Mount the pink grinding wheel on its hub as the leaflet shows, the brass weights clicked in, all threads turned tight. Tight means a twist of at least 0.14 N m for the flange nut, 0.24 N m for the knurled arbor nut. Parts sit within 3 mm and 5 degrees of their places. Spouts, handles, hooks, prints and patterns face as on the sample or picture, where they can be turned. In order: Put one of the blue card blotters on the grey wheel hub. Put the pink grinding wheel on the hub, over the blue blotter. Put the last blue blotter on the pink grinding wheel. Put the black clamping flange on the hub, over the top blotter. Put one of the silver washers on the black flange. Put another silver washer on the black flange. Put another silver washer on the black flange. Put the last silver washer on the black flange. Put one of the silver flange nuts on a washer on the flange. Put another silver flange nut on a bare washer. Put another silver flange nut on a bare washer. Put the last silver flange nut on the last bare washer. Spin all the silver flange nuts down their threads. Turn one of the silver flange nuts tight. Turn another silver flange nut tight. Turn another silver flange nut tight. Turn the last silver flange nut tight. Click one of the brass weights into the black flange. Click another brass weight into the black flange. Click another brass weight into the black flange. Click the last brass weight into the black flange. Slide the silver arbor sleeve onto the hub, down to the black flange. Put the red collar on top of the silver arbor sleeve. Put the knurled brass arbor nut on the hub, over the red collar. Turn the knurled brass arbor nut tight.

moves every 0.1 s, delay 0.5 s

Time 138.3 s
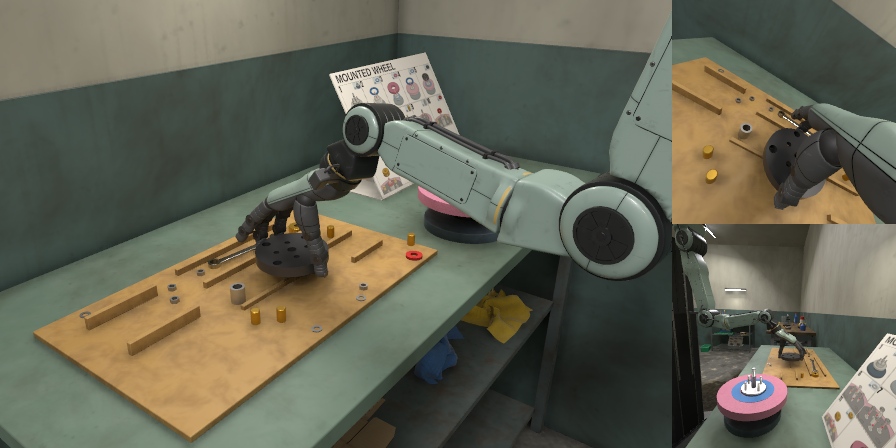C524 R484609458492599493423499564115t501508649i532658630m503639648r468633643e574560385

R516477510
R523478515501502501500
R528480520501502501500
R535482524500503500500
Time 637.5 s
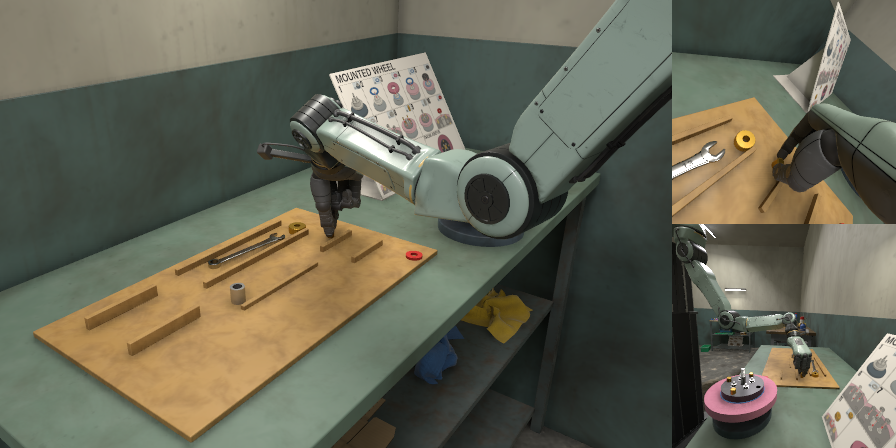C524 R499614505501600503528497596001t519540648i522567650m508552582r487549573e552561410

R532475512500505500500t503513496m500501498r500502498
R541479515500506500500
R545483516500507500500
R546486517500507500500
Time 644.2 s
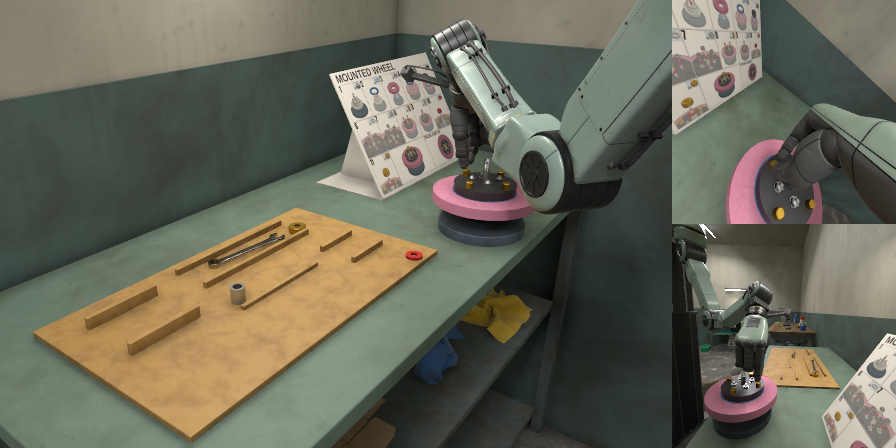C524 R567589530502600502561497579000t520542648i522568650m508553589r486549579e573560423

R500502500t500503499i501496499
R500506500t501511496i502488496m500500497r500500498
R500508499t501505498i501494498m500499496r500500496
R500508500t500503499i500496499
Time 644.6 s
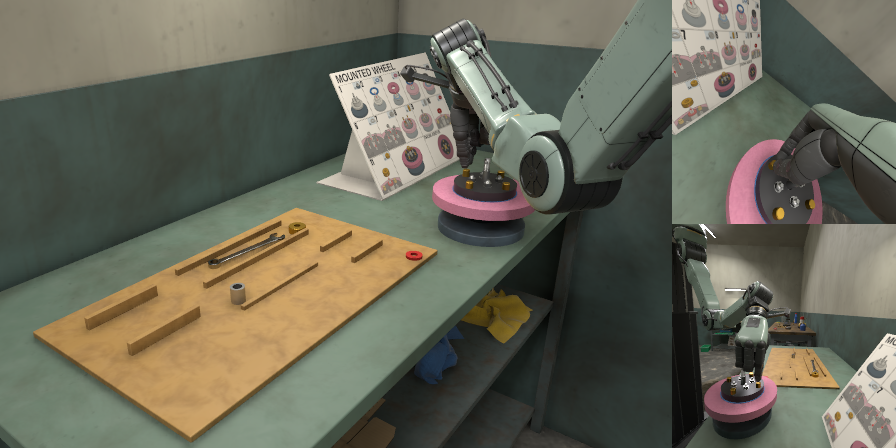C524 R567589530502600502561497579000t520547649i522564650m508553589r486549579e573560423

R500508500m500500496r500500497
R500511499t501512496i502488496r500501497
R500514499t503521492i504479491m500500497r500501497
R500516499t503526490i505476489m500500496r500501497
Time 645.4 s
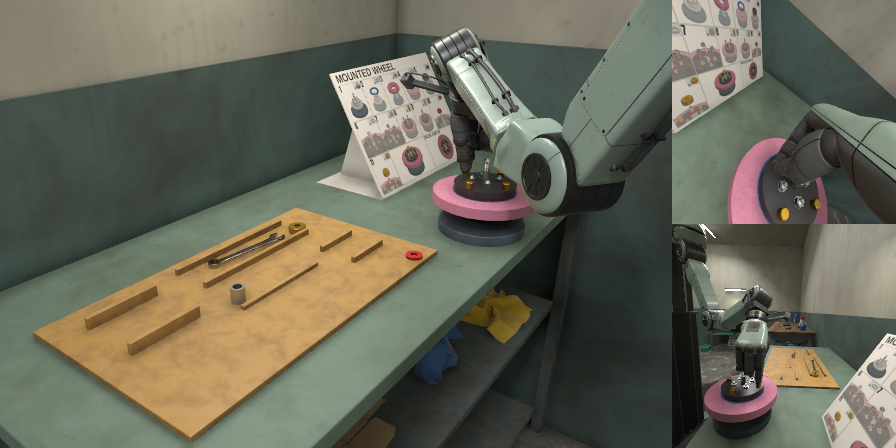C524 R567592530502600503561496579000t519548648i522562650m508552583r486549574e574560422

hold
R499513499m500501499
R499507499m500501499
R500500499
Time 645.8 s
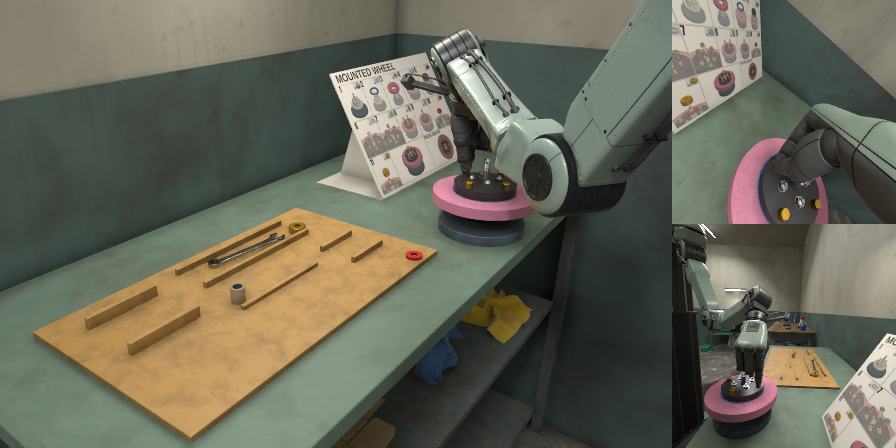C524 R567592530502600504561496579000t519548649i523561650m508552579r486551570e574560422

R500493500
R500491500i505476489
R500493499
hold
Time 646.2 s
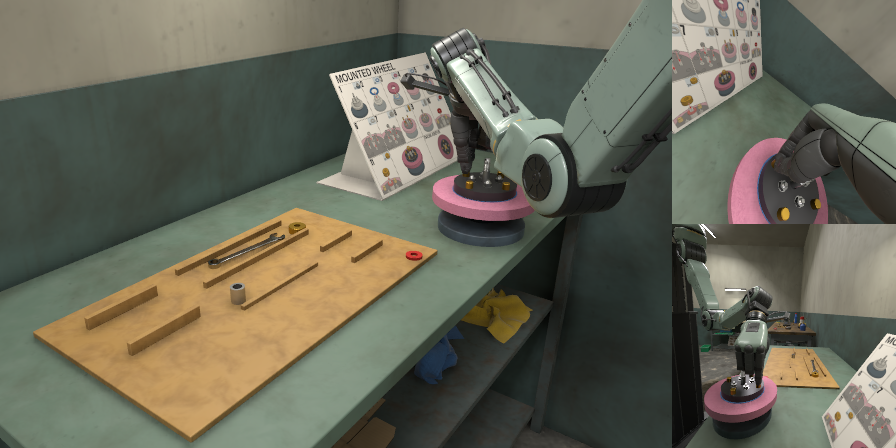C524 R567592530502600504561496579000t519549648i523561650m508554576r486551567e574560422

hold
Rt504524490
R497499498t504520491i504480491m500500501r500500501
R493497495t502504497i501496497m500499506r500498505
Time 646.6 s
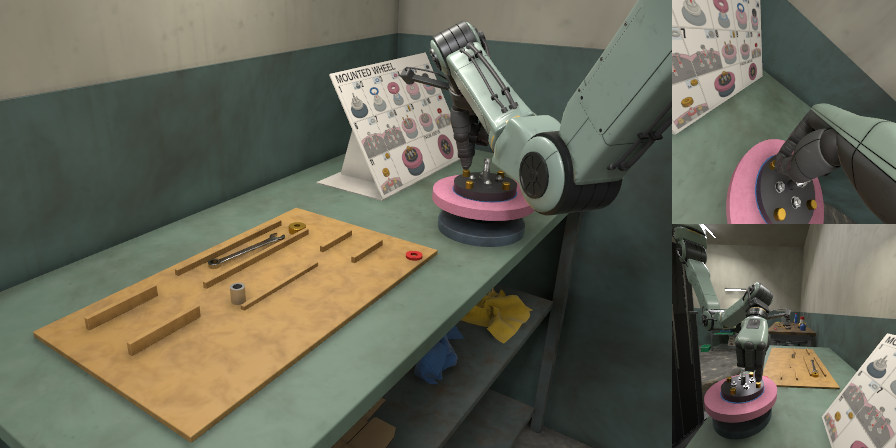C524 R567590530502600502561497579000t518549648i523561650m508554576r486551567e573560423

R485497488500499500500t501485500i498516500m500499507r500500508
R475499479500498500500t500479501i497523501m500498510r500498510
R466503472500498500500t500481501m500498506r500498508
R461505468500498500500i499511500m500499505
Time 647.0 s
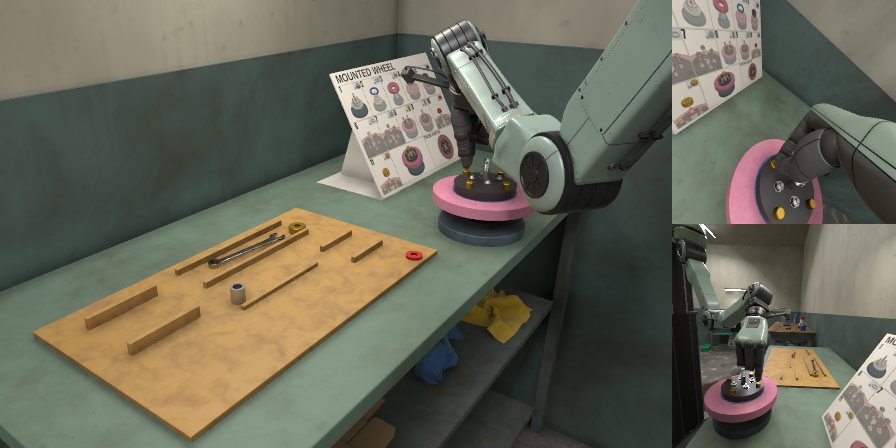C524 R567590530502600502561497580000t518549648i522561650m508554576r486551567e573560423

R460507467
R459507467499498501500i500501500m499501502
R459507467499498501500m499501502
R459508467499498500500
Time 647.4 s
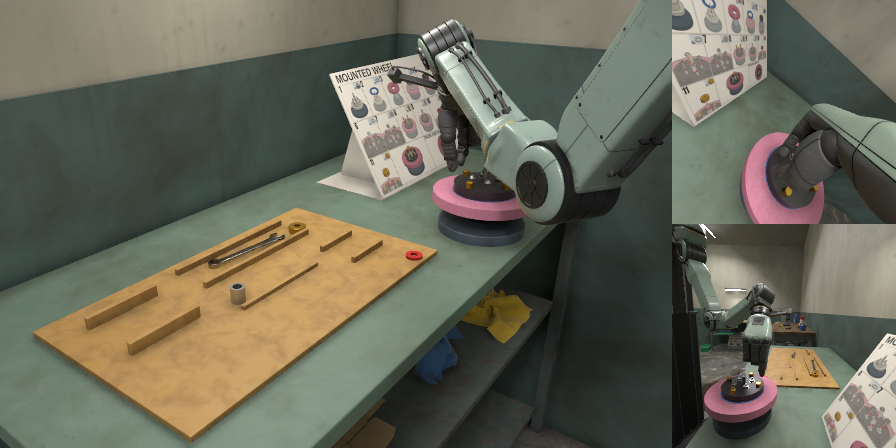C524 R558589523502600502559497581012t519534649i520578650m508552585r486549577e571561419

R459508467499498500500
R459507466500497500500
R460507466t500501500
R460507467499498501500
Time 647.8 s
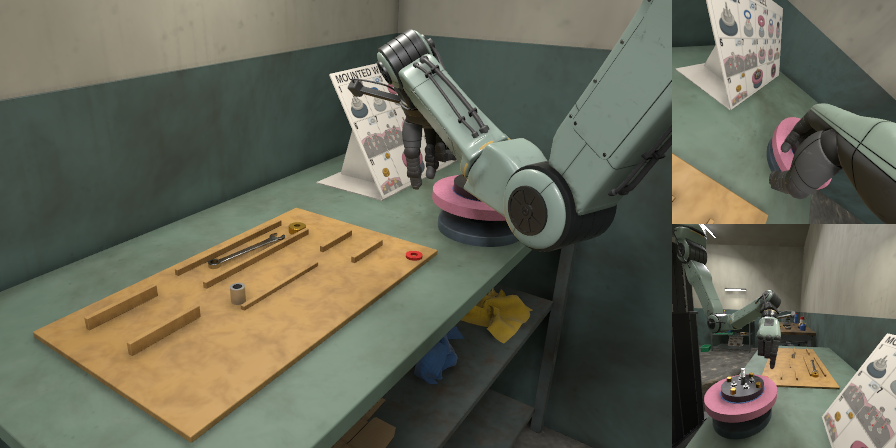C524 R542591510501600503557497582021t519528648i520585650m508552588r486548580e566565410

R459507467499498501500
R459507467499498500500
R459507467499498500500
R459507467499497501500
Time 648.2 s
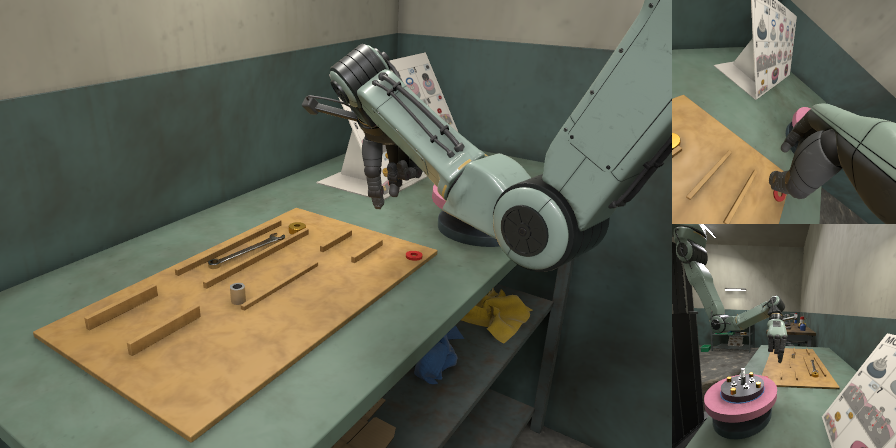C524 R524595495502600503554497584022t519528648i520585651m508552590r486548580e562567402

R460507467
R460507467499498500500
R459507467500497500500
R459508467
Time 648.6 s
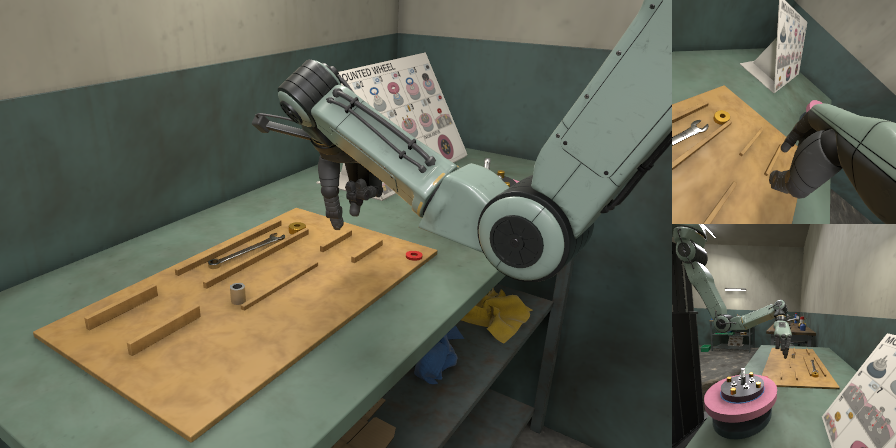C524 R503598478502600503552497586021t519529648i520585651m508552590r486548580e556567397

R462509469499498501500
R465510471499498501500
R473509478
R484509487499499501500
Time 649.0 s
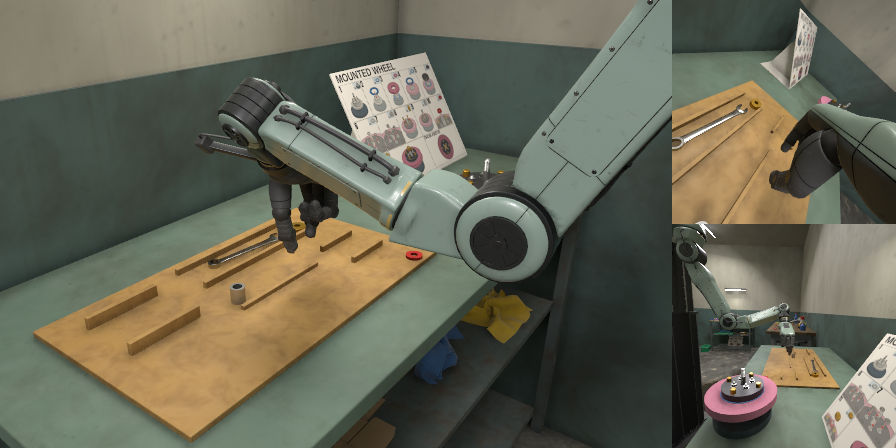C524 R485601463502600503549497587021t519529648i520585651m508552590r486548580e548565393

R493507494
R498503498
hold
hold
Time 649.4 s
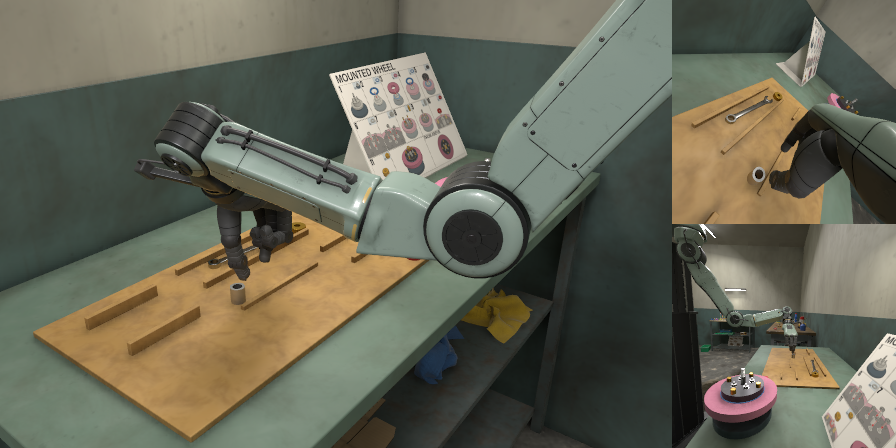C524 R469606449501600503546497589021t519529648i520585651m508552590r486548580e539561389

hold
R500500500
hold
hold
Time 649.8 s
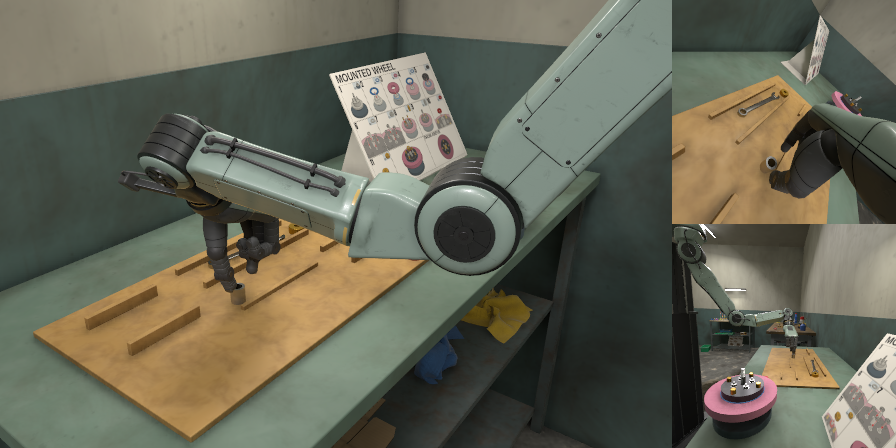C524 R466608446501600502546498589021t519529648i520585651m508552590r486548580e536559388

R498502501500499499500
R496506501
R495510501
R497512501
R499510501
R500506500
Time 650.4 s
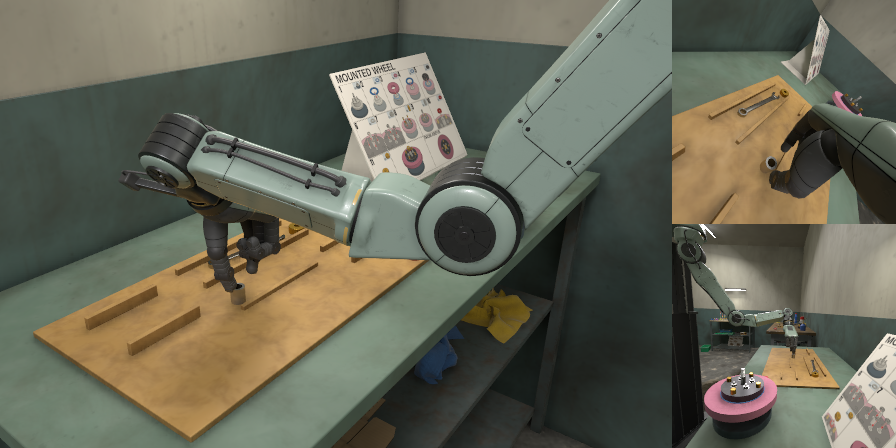C524 R466608446501600502545498589021t519529648i520585651m508552590r486548580e536560388

R500503500
hold
hold
hold
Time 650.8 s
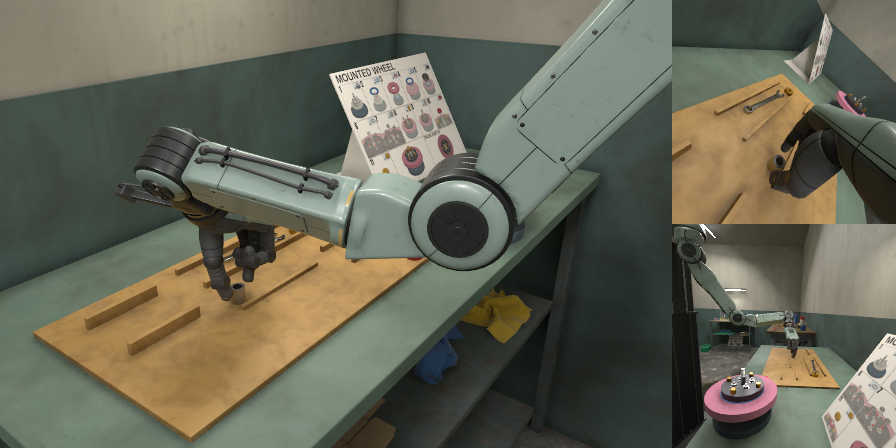C524 R464613447502600502545498589021t519529648i520585651m508552590r486548580e534558388

Rt500502501i500495500
Rt500504501i500494500
Rt500504500i500493500
Rt500506500i500493500
Rt500506500i501493500
Rt500505500i501493500
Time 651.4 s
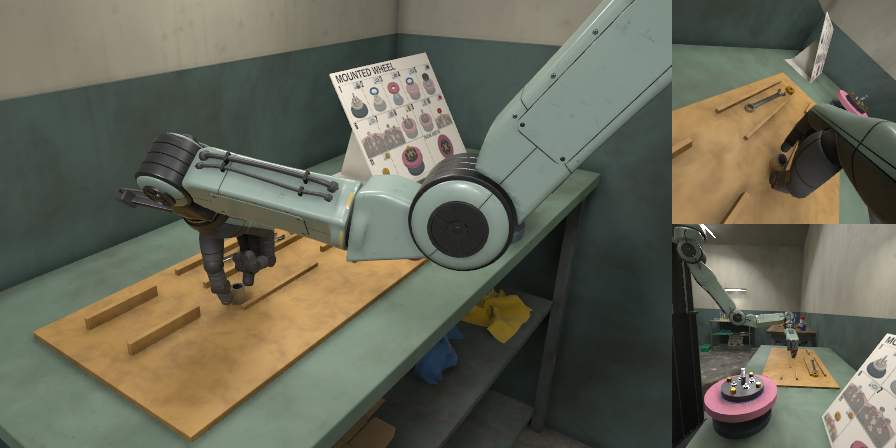C524 R464614447501600502545498589021t519529648i520585651m508552590r486548580e534558388

Rt500505500i501493500
Rt500504499i500495499
Rt501510497i501491497m500500497r500501497
Rt502516495i502485494m501499496r500500496
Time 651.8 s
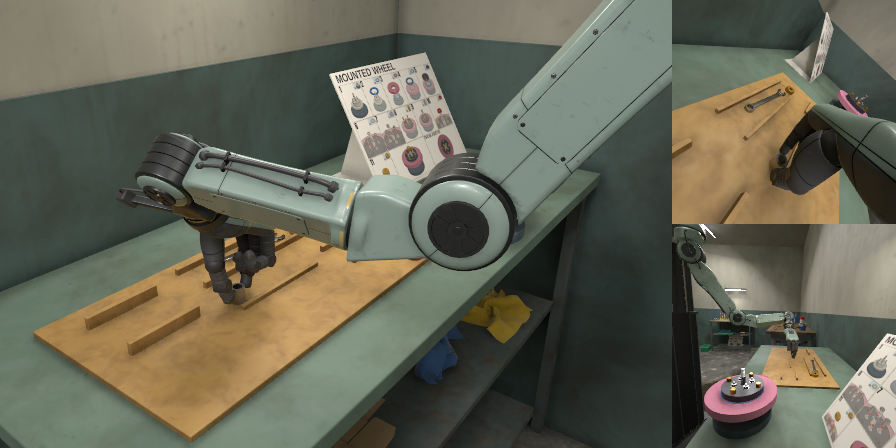C524 R464614447501600502545498589013t519533649i520578651m508552590r486548580e535558388

Rt502517495i503484494
Rt502517495i503483494m500500496r500500496
Rm500500496
Rm500500496r500500497
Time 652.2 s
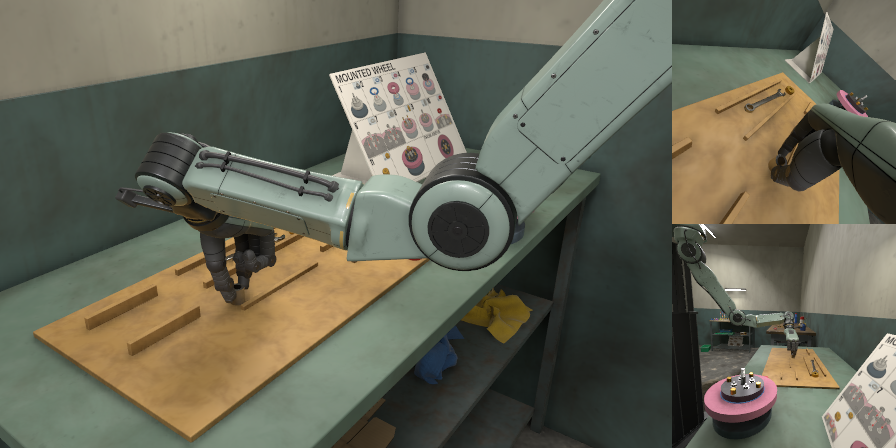C524 R464614447501600502545498589007t519536650i521573651m507553590r486548580e535558388

Rt503517495m500500496r500501497
R501496500
R502491501m500500496r500501497
R507484505
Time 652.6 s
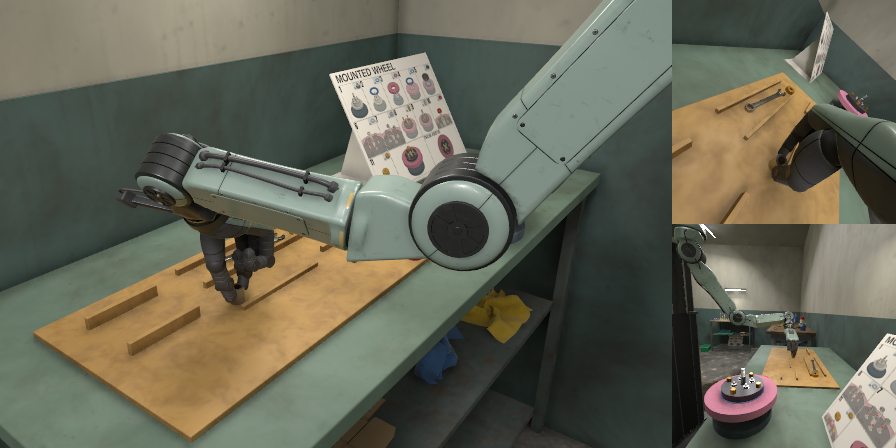C524 R464614447501600502545498589005t519537649i521572650m508552586r487548576e535558388

R516476511501501500500m500501497r500501497
R526474518500503500500
R535478523500503499500
R540484526500503499500m500501499r500501499
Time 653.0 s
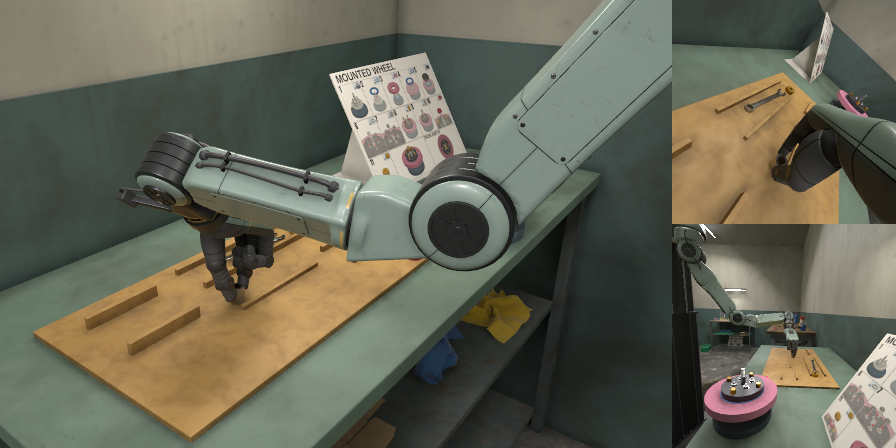C524 R464613447501600502545498589005t519537649i521572650m508552581r486549572e535559388

R542488528500504500500
R543489529500504500500
R542490528500504499500
R542490528500504499500
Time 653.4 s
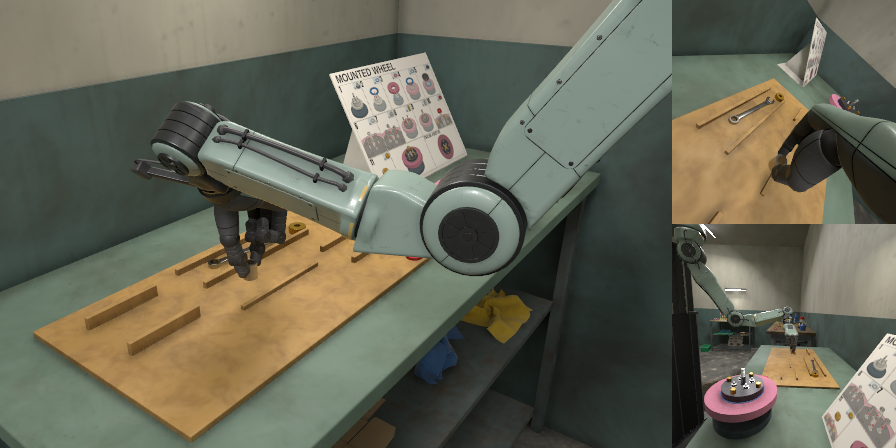C524 R471604452501600502547497588006t519537649i521572650m508553577r486550568e539561390

R542490528501504499500
R542490528501504499500
R542490528500504499500
R542490528500504500500
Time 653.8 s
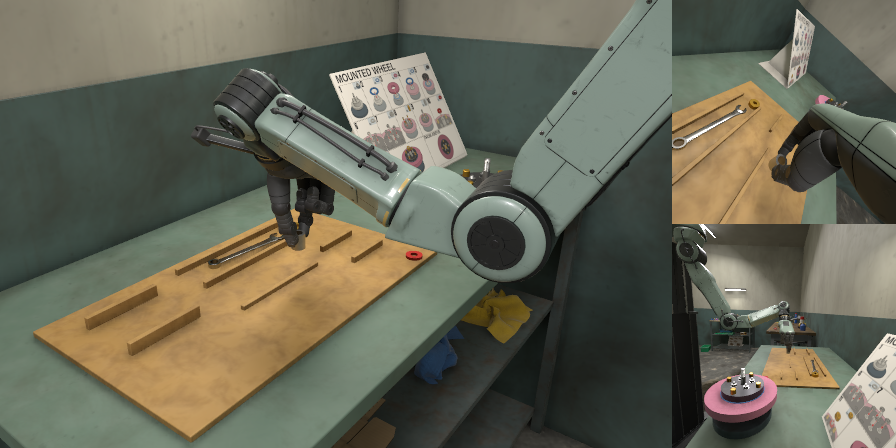C524 R489598464501600502551498586006t519537649i521572650m508554576r486551567e548565393

R542490528501504500500
R542490528501504499500
R542490528500504499500
R542490528500504499500
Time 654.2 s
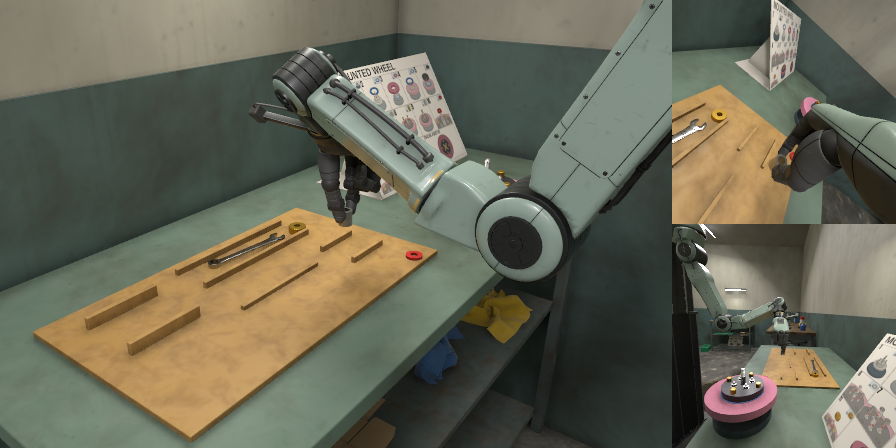C524 R508593477502600502556498583006t519537649i521572650m508554576r486551567e556567397

R542489528501504499500t504517495i502484495
R542489528501504500500
R542490528501504500500
R542490528500504499500
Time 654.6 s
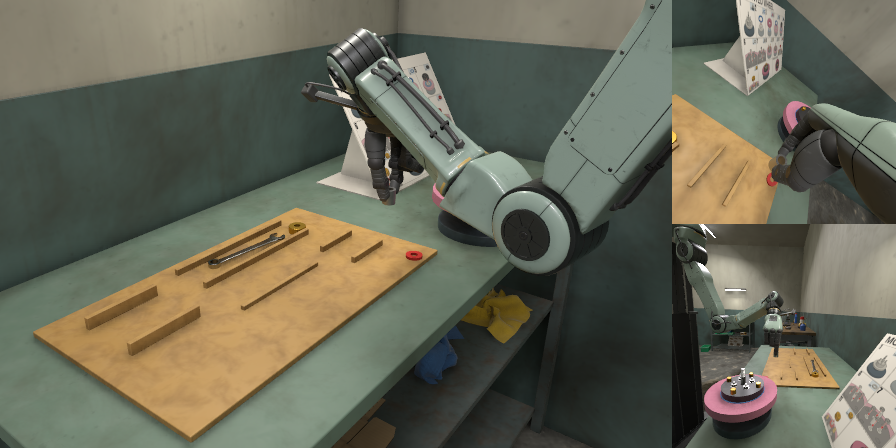C524 R527589489502600502561498579006t519537649i521572650m508554576r486551567e562567402

R542490528500504499500
R540491527501504499500
R536491524501503500500
R529492519501502500500
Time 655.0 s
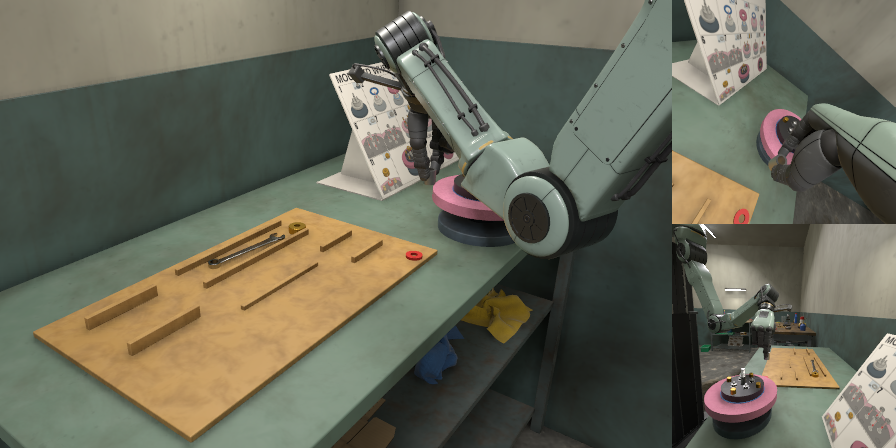C524 R544585500502600501565498576006t519538649i521572651m508554576r486551567e567566408

R519494512501502499500
R509497506
R503499502
hold
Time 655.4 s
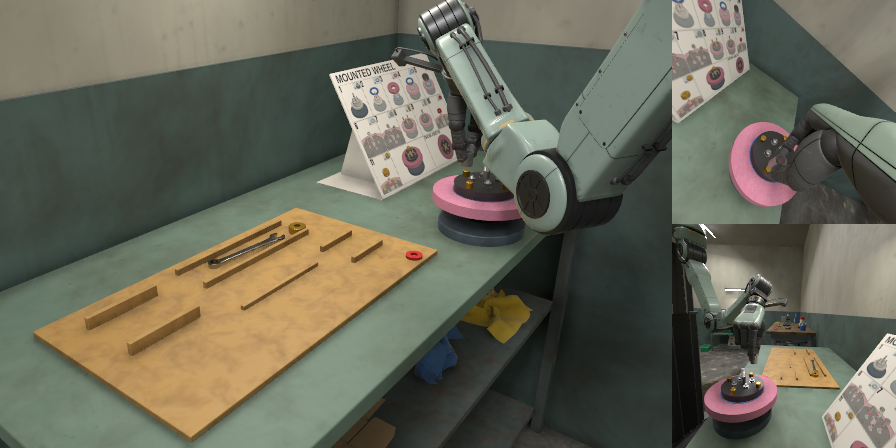C524 R565580514502600501570498571006t520538649i521572651m508554576r486551567e571563417

hold
hold
hold
hold
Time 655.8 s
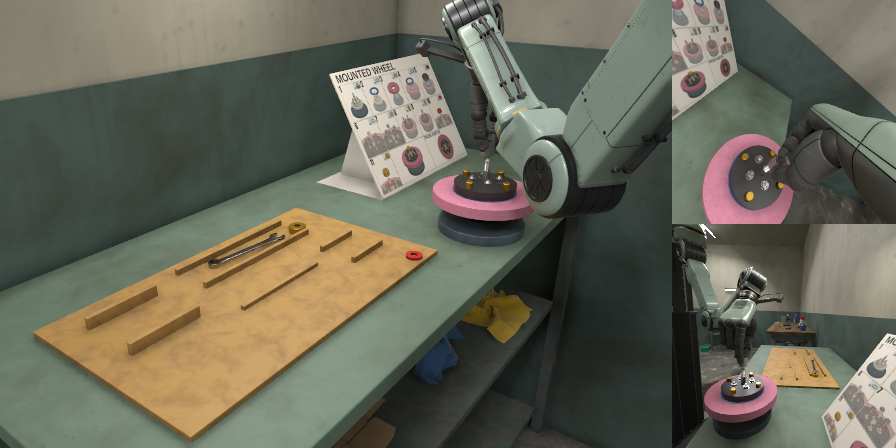C524 R574577521502600501572497569006t520538649i521572651m508554576r486551567e574560422

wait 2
R499503500
R499506501499501500500
R499506501
R500506500
R500510499
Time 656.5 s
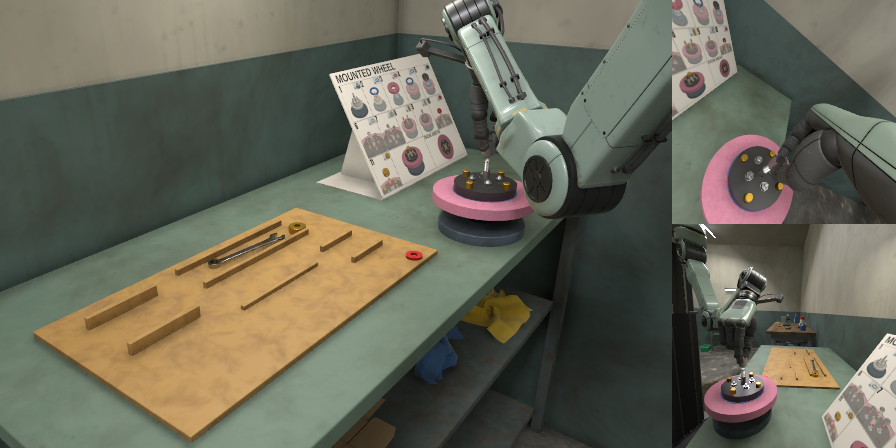C524 R574578521503600502572497569006t520538649i521572651m508554576r486551567e574561422

R500513499
R500512500
R500510500
R500511500
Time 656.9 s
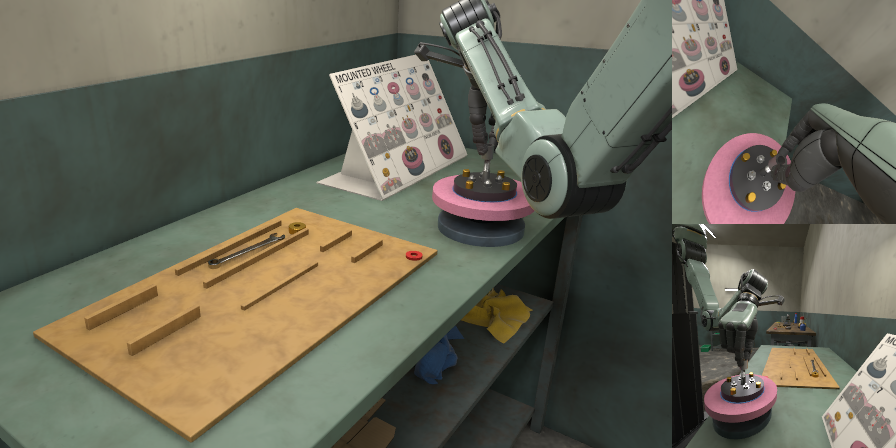C524 R574580521503600501573497569006t520538649i521572651m508554576r486551567e574561422

R500514500
R500514499
R499510499
R499505500
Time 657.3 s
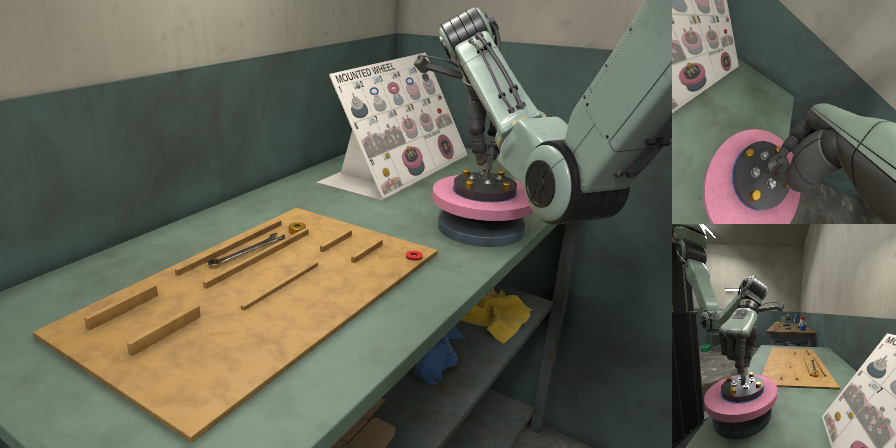C524 R574585521503600501573497569006t520538649i521572651m508554576r486551567e575562420

hold
hold
hold
Rt501508498i501491497
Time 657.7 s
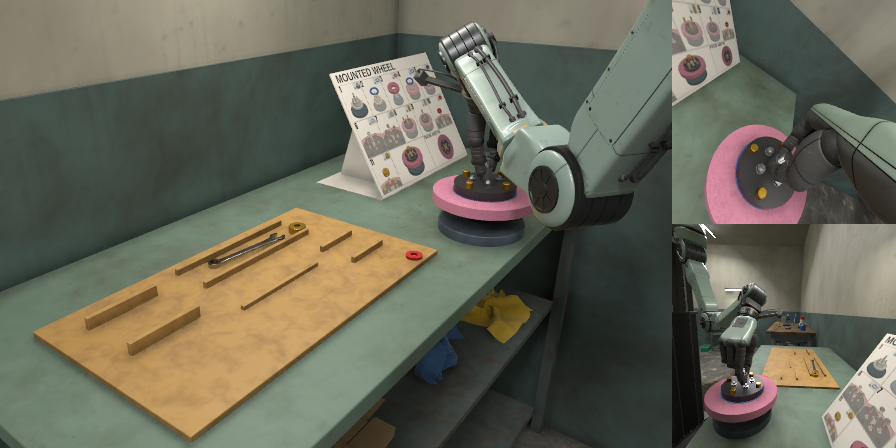C524 R574591521503600501573497569006t520538649i521573651m508554576r486551567e575563418

Rt501500500i500499500
Rt500499500i500501500
hold
Rt500499500i500500499
Rt500499500i500500499
Rt500495500i499504500m500500501r500500501
Rt500494500i499508500m500501504r500498506
Rm500498508r500499506
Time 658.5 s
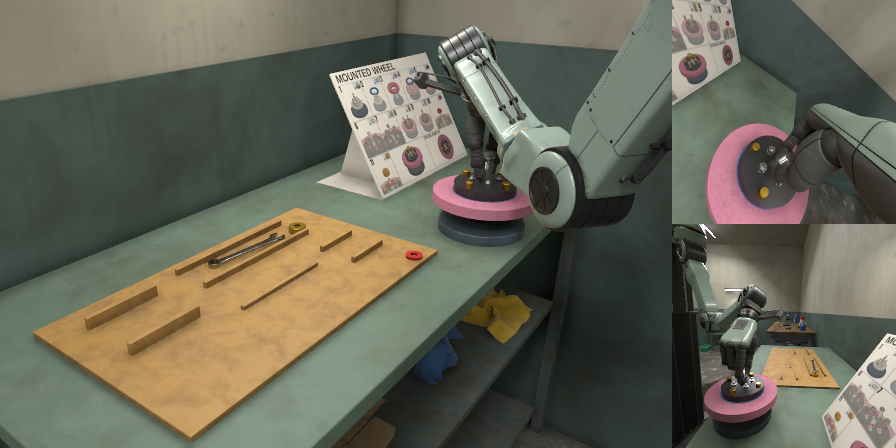C524 R574591521503600501573497569008t520537649i521574651m508554576r486551567e575563418

Rt500499500i500502499m500496507r500499506
Rm500499507r500499506
Rm500500506r500499505
Rm499501504r500499504
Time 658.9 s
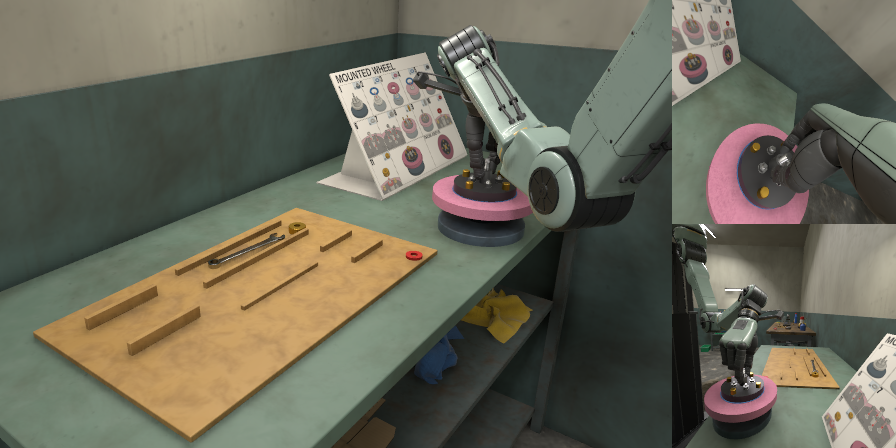C524 R574592521503600501573497569010t520536649i521576650m508554576r486551567e575563418

Rm499500503
hold
hold
R500497500
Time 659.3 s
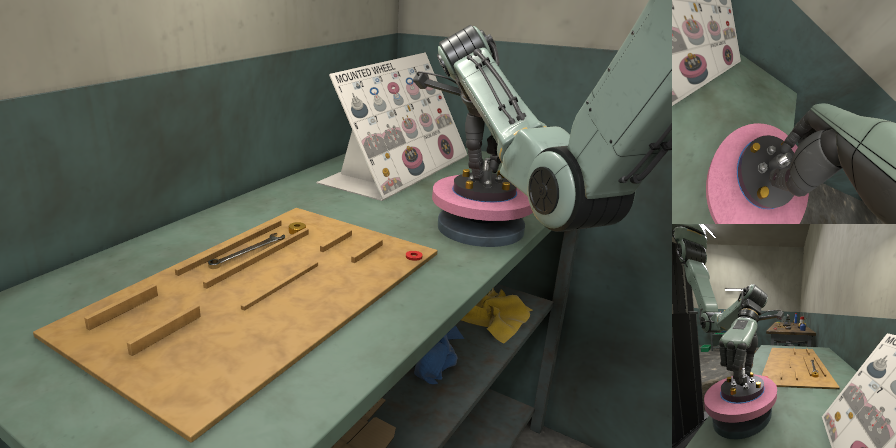C524 R574591521503600501573497569016t520531649i520581650m508551585r486549575e575563418

R500493500
R500487500
R500483500
R500486500
R500491500
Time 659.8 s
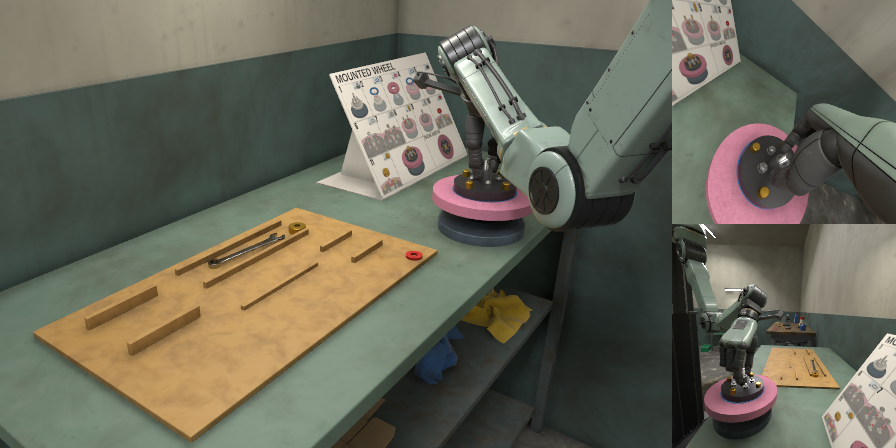C524 R574591521503600501573497569016t520531649i520581650m508552589r486548579e575563418

R500496500
hold
hold
hold
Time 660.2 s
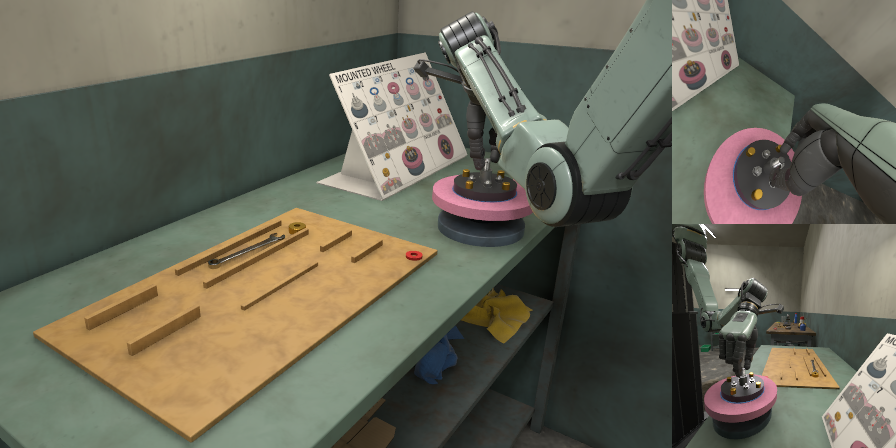C524 R574585521503600501573497569016t520531649i520581650m508552589r486548579e575562419

Rt499495501i499506502
Rt499482503i498520503
Rt500467501i499534500
Rt500463498i500535497
Rt501473496i501524496
hold
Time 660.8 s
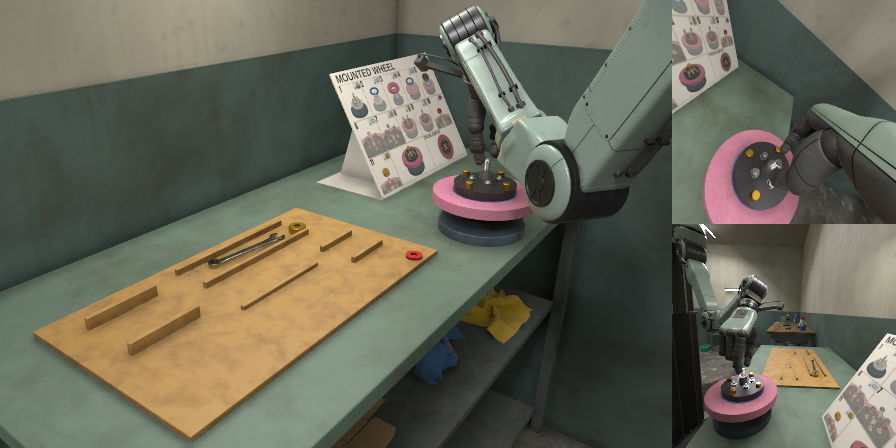C524 R574584521503600501573497569016t520531649i520581650m508552589r486548579e574562420

hold
hold
hold
hold
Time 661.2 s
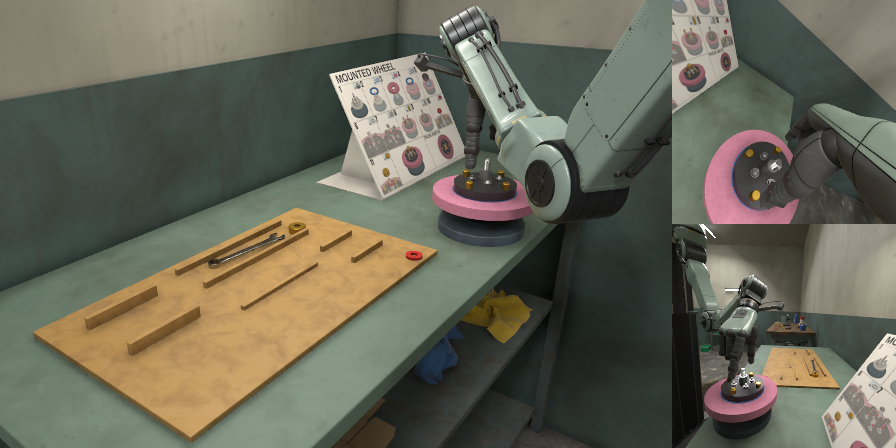C524 R574584521503600501573497569070t519496650i519619650m507552590r486548579e574562420

R497498496t500505501i500498500
R492498491t500509501i500495501
R484501483t500511501i500493501
R476505474t499511500i499494499
R470508468500499500500t499511500i499496498
R467511465t500511500
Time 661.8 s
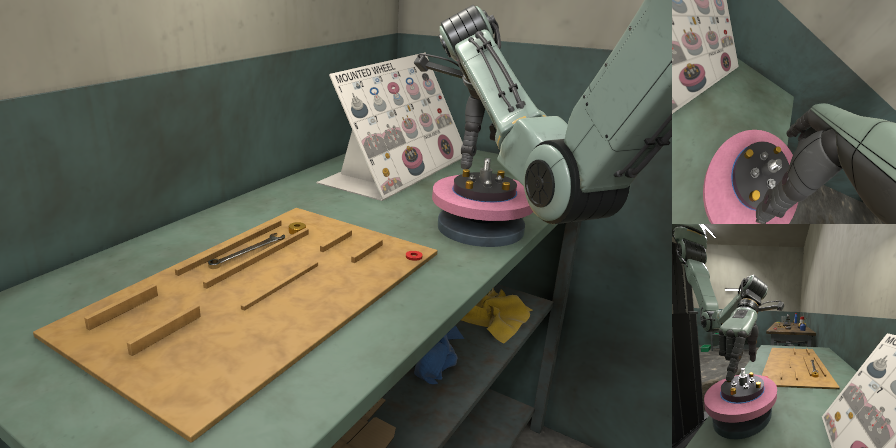C524 R574584521503600501573497569081t520487648i520623649m507552590r486548579e574562420

R465515463t501509497i502499501
R465517464499499501500t501510491
R467518466t501510485
R470523468t501508486
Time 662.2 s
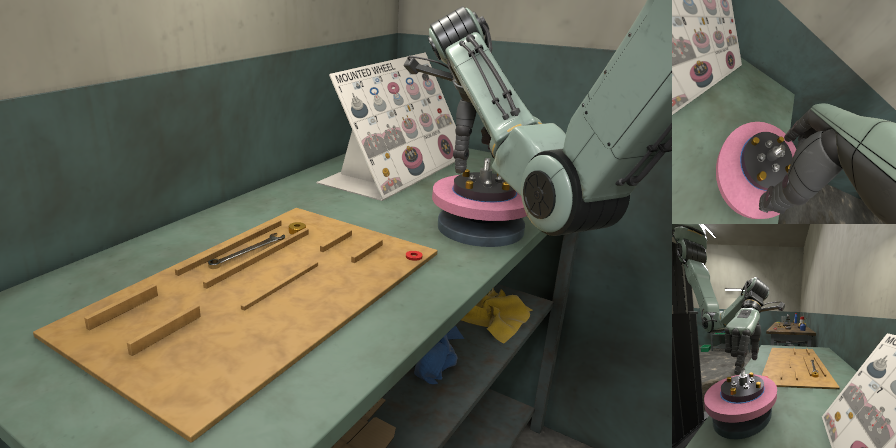C524 R567584513503600501573497569063t520499649i520612652m507552590r486548579e573564415

R474530471t501505489
R479537477t501506494
R486539485i500496501
R492537492t501506498i500492502m501500497r500500498
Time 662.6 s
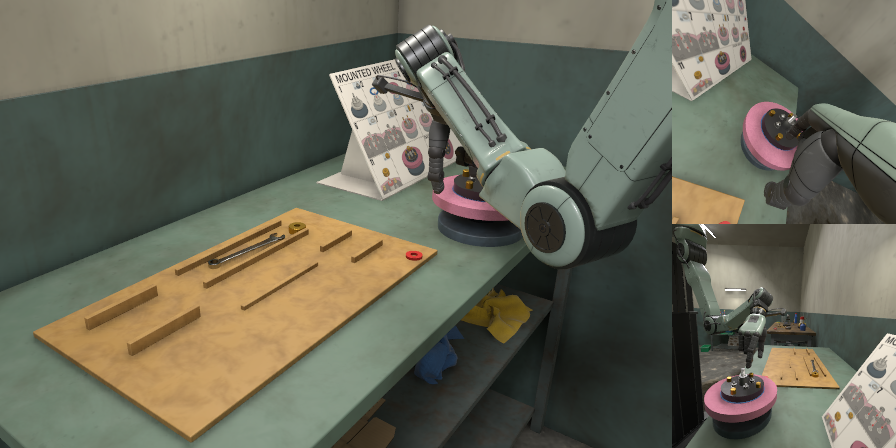C524 R553590498503600502572497569053t520513646i519619649m507552590r486548579e570569403

R497527497t501502499i500495500m501500500r500500501
R500517499t500501500i500495500r500500501
R500508499500500501500i500494499
Rt500499500i500491500
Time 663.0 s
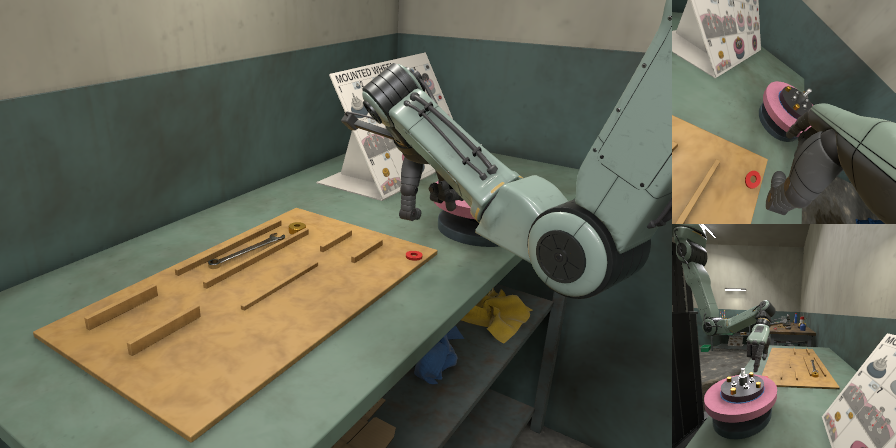C524 R542601486503600502572497570045t521522631i520620649m507552590r486548579e570571394

Rt500498500i500490499
Ri500490493
Ri501489487
Ri502490483
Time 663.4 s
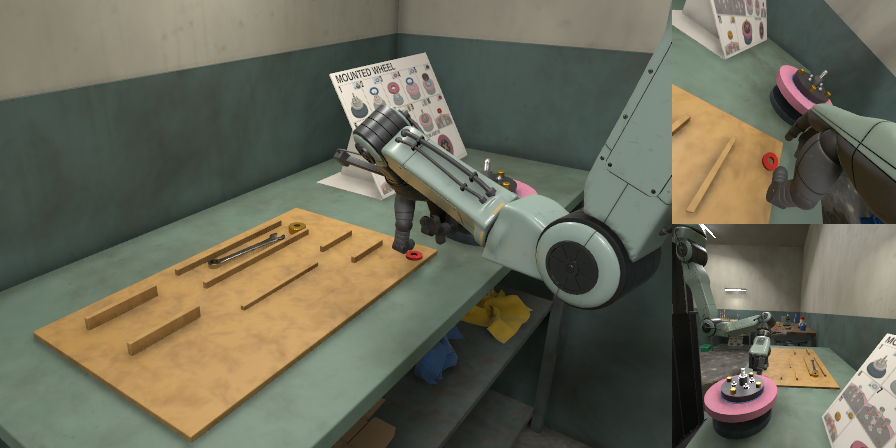C524 R539616483502600501572497570036t523527628i520613650m508552589r486548580e572572391

Ri502491487
Rt499497501i499501501
Rt499501499i499500503m500500498r500500498
Rt500499500i501498498m499500500r501500500
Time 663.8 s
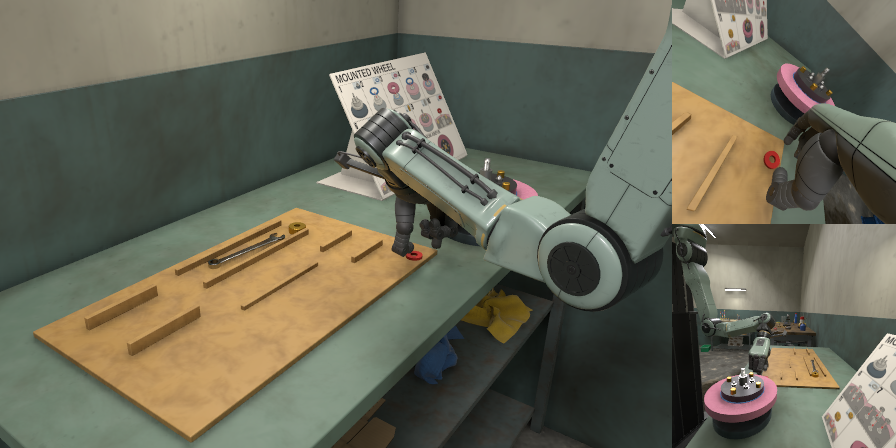C524 R539616483502600501572498570031t522526629i520600648m508552590r486548580e572572391

Rt500502499i501497494r500500501
Ri501498496r500500501
Rt500502500i500501499
Rt500504500i500498499m500500499r500500499
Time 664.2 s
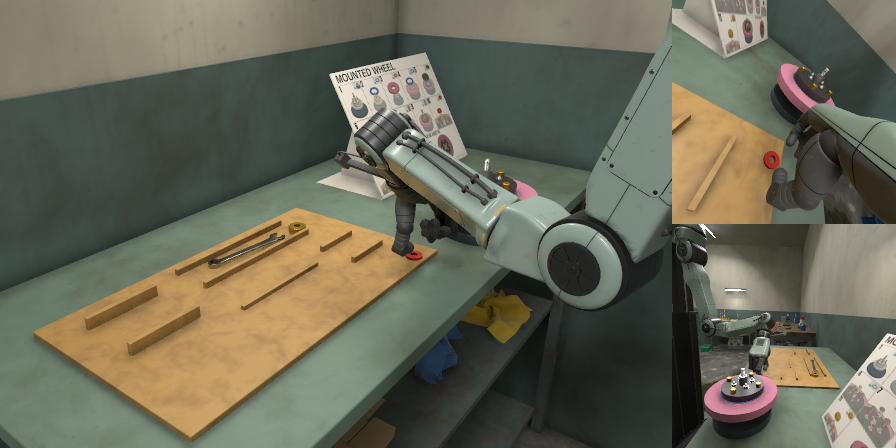C524 R539616483502600501572498570026t522525629i522589633m508552590r486548580e572572391

Rt501500500i500499500m501500500r500500499
Rt501500500
Rt500502499i500497499m500500498r500500498
Rt500499500i500499500m500500501r500500501
